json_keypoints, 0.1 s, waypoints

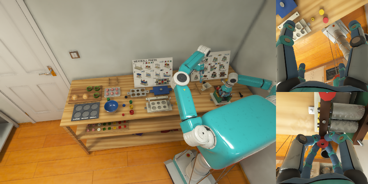R 379 -361 128, 0 2 -100, -83 -55 -1, 17, tips 0 -14 123, 16 0 122, 0 17 123, -15 0 123. L 468 -40 417, 1 0 -100, -1 -100 0, 126, tips 0 73 123, 73 0 123, 0 -73 123, -73 0 123. Base. Camera -163 640 1211, 62 -21 -76, -36 -93 -4
{"right": {"points": [379.2, -362.6, 248.3, 394.7, -350.5, 128.5, 363.6, -371.0, 128.2], "thumb": [0.0, -13.7, 122.7], "index": [15.9, 0.0, 122.4], "middle": [0.0, 16.9, 122.7], "ring": [-14.8, 0.0, 122.8]}, "left": {"points": [467.1, -39.8, 537.0, 467.3, -112.7, 416.9, 468.3, 33.4, 417.1], "thumb": [0.0, 72.7, 123.1], "index": [72.8, 0.0, 123.1], "middle": [0.0, -72.8, 123.1], "ring": [-72.8, 0.0, 123.1]}, "base": [0.0, 0.0, 0.000]}

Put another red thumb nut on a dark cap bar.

{"right": {"points": [379.6, -361.7, 246.9, 390.4, -359.1, 126.9, 367.6, -361.2, 127.0], "thumb": [0.0, 7.3, 109.7], "index": [-12.0, 1.0, 104.4], "middle": [0.0, -13.6, 101.7], "ring": [15.2, 1.0, 101.8]}, "left": {"points": [466.7, -40.7, 536.9, 467.3, -113.5, 416.8, 467.8, 32.6, 417.0]}, "base": [-0.2, 0.0, 0.000]}
